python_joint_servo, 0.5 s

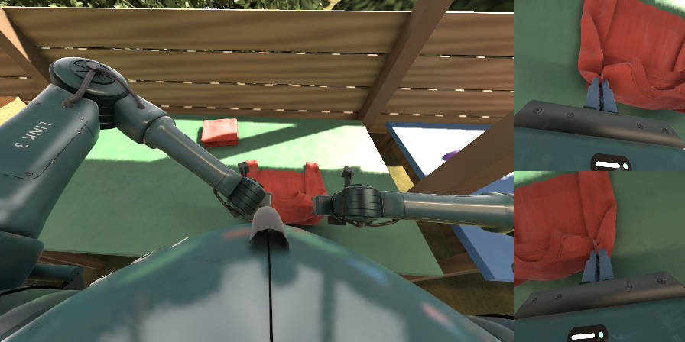R joints 63 56 -98 135 -147 79 -92, 353 -187 88, 40 -1 -92, -1 -100 0, 4. L joints 93 12 -124 122 -129 71 -58, 355 33 86, 39 0 -92, -1 -100 0, 4. Torso joints 452. Base. Head 3 52. Camera 105 4 574, 62 3 -78, 5 -100 0
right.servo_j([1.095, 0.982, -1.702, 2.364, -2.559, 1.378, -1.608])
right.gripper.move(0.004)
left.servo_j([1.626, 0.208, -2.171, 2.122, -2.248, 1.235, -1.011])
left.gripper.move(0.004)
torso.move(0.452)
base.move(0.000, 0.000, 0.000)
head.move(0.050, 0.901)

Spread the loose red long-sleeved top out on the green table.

right.servo_j([1.018, 0.978, -1.752, 2.366, -2.655, 1.364, -1.564])
right.gripper.move(0.003)
left.servo_j([1.554, 0.182, -2.205, 2.127, -2.308, 1.248, -0.950])
left.gripper.move(0.001)
